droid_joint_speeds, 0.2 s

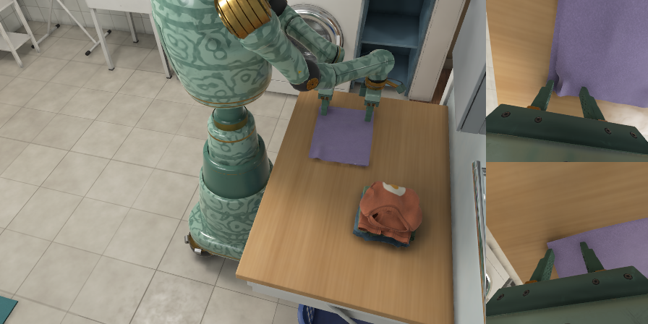R joints 31 -10 -11 55 144 103 11, 479 -104 826, -1 0 -100, -47 -89 0, 50. L joints 38 3 -76 74 67 -98 70, 343 -34 827, -1 -3 -100, -47 -88 3, 50. Torso joints 464. Base. Camera -114 -1116 1790, 9 68 -73, 98 -20 -6

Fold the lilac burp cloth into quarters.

[0.03, -0.03, 0.04, -0.14, 0.02, -0.14, 0.06, 0.54, -0.02, 0.00, -0.01, -0.06, -0.05, 0.09, -0.06, 0.55, 0.000, 0.000, 0.000, 0.00]
